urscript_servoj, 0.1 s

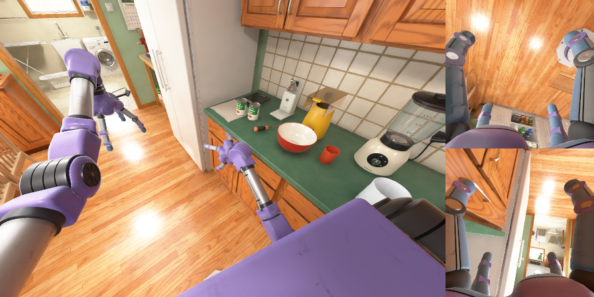R joints 3 4 108 23 -72 -37, 681 -276 147, 76 0 -64, 34 85 41, 195, tips 0 -110 179, 110 0 179, 0 109 179, -109 0 179. L joints 74 -6 40 59 -154 149, 778 202 373, -1 7 -100, -17 -98 -7, 195, tips 0 110 179, 110 0 179, 0 -110 179, -110 0 179. Camera 95 -32 791, 66 -28 -70, -39 -92 0
servoj([0.0577, 0.0665, 1.8860, 0.4041, -1.2629, -0.6383]) # right
rq_move(0) # right
set_thumb([0.000, -0.110, 0.179]) # right
set_index([0.110, 0.000, 0.179]) # right
set_middle([0.000, 0.109, 0.179]) # right
set_ring([-0.109, 0.000, 0.179]) # right
servoj([1.2972, -0.1076, 0.6947, 1.0241, -2.6835, 2.5928]) # left
rq_move(0) # left
set_thumb([0.000, 0.110, 0.179]) # left
set_index([0.110, 0.000, 0.179]) # left
set_middle([0.000, -0.110, 0.179]) # left
set_ring([-0.110, 0.000, 0.179]) # left

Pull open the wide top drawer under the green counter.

servoj([0.1287, 0.0648, 1.7960, 0.4068, -1.2622, -0.6725]) # right
set_index([0.109, 0.000, 0.179]) # right
